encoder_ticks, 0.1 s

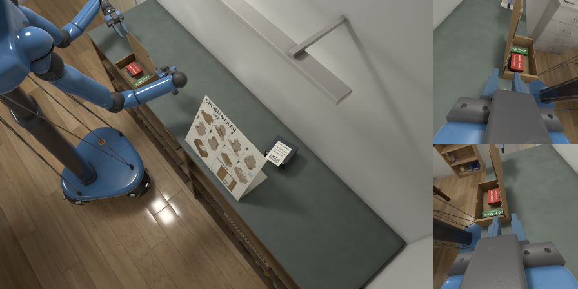R joints 17 20 80 59 -112 -90, 526 -169 150, -4 85 -53, 100 3 -3, 26. L joints 19 17 84 60 -112 -88, 516 175 150, 0 -85 -53, -100 -2 3, 32. Torso joints 786. Base. Camera 81 -1274 1574, 26 37 -89, 79 -61 -2
2245,2272,2959,2724,770,1022,26,2263,2239,3009,2730,777,1044,32,786,0,0,2048

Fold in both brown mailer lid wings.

2246,2271,2961,2723,771,1024,26,2263,2238,3008,2729,777,1044,30,786,0,0,2048
